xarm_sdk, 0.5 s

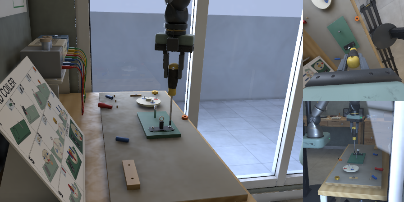R 452 -290 215, 0 0 -100, -90 43 0, 31. Base. Camera 702 558 429, -20 -92 -32, -98 20 3
arm.set_servo_cartesian([451.5, -290.2, 215.0, 179.8, 0.0, -115.2])
arm.set_gripper_position(243)
base.move(0.0, 0.0, 0.0)

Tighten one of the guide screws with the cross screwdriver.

arm.set_servo_cartesian([451.1, -290.6, 212.3, 179.9, 0.1, -76.3])
arm.set_gripper_position(171)
